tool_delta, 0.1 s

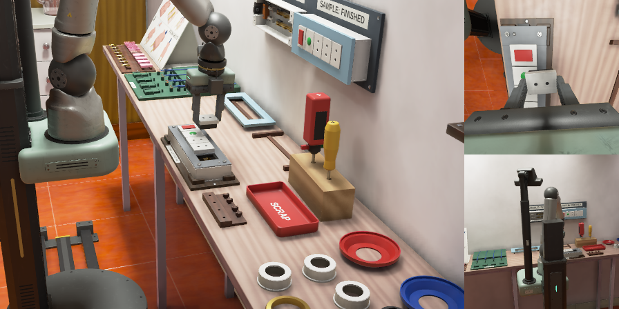R -46 521 1415, -7 100 5, 91 4 40, 49. Base. Camera 619, 1 40 92, 100 -3 0

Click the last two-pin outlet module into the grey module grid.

R447481497502501504488 B500500500
